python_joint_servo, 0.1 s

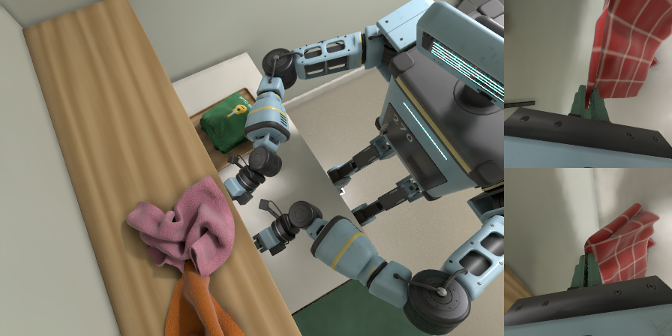R joints 92 27 -80 90 -158 55 157, 691 -80 223, 84 20 -50, -50 -7 -86, 3. L joints 118 15 -117 91 -150 66 19, 666 64 219, 86 4 -51, -50 -9 -86, 11. Torso joints 452. Base. Camera 670 116 1044, -15 -31 -94, -91 42 0
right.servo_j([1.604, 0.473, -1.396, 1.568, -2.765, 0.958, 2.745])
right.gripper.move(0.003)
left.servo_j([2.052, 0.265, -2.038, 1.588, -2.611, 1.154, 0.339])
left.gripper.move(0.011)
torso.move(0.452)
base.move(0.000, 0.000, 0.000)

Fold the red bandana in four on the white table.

right.servo_j([1.603, 0.473, -1.396, 1.568, -2.767, 0.959, 2.747])
right.gripper.move(0.000)
left.gripper.move(0.007)
